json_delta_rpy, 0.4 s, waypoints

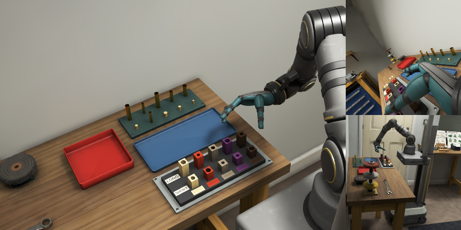R 382 12 924, -57 79 -21, 81 58 -2, 81, tips 12 -10 103, 19 89 104, 5 86 106. Base. Camera -251 511 1673, 67 -33 -67, -50 -86 -8

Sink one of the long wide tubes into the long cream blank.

{"arm": {"position": {"x": 14.6, "y": 4.9, "z": 5.8}, "rotation": {"roll": -2.9, "pitch": -2.6, "yaw": 1.1}, "grip": 0.82, "thumb": {"thumb_x": 0.0, "thumb_y": 14.6, "thumb_z": 0.9}, "index": {"index_x": 0.3, "index_y": -9.8, "index_z": 0.9}, "middle": {"middle_x": 0.5, "middle_y": -8.9, "middle_z": -1.0}}, "base": {"forward": -0.2, "left": 0.0, "turn_left": 0.0}}
